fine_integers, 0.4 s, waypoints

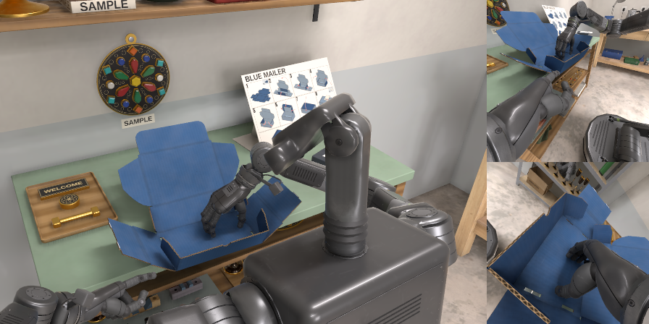R 507 -49 817, 6 -1 -100, 7 100 0, 68, tips 15 6 125, 21 88 125, 4 89 125, -13 89 121, -27 90 109. L 313 260 833, -35 -53 -77, -74 66 -12, 0, tips 39 -83 86, 26 -143 97, 5 -40 64, -10 -38 58, -21 -38 54. Base. Camera -300 414 1569, 73 -46 -51, -51 -86 4
50672,-4869,81706,1032,30785,-74,6764,1457,588,12476,2075,8782,12467,373,8923,12492,-1259,8937,12120,-2712,8970,10900,31310,25954,83345,9832,-23294,5036,0,3938,-8348,8587,2618,-14308,9739,538,-3988,6385,-986,-3798,5818,-2122,-3758,5442,0,0,0

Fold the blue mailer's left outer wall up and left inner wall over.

50549,-5135,80194,1016,30867,-255,6838,1508,554,12499,2131,8851,12507,377,8850,12498,-1264,8954,12120,-2736,9135,10892,36213,25495,83792,11834,-23453,4550,6189,2280,-951,12460,2144,-9458,12402,448,-8666,12446,-1449,-8511,12243,-2616,-7726,11107,7,9,4
